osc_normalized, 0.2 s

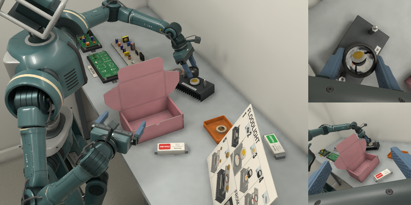R 349 -296 393, 23 97 -12, 96 -25 -12, 110. L 538 384 108, 39 -16 -91, -34 -94 2, 55. Base. Camera 584 -1323 1267, -11 78 -61, 99 8 -7

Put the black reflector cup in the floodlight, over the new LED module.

[0.000, 0.000, 0.000, 0.000, 0.000, 0.000, -1.00, 0.027, -0.002, -0.061, -0.007, -0.021, -0.052, 0.07, 0.000, 0.000, 0.000]
